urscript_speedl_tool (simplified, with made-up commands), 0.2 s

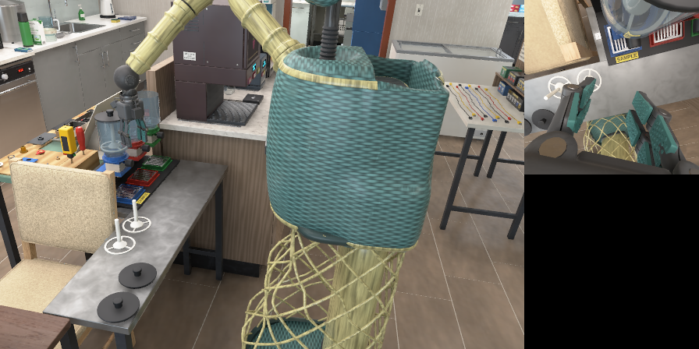R -449 636 1460, 2 100 1, 66 -2 75, 56. Base. Camera 952, 2 46 89, 100 -4 0

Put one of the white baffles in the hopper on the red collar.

speedl(in_tool([-0.105, -0.110, 0.212, 0.00, 0.00, 0.45]), a=5)
rq_move(127)
set_base([0.000, 0.000, 0.00])
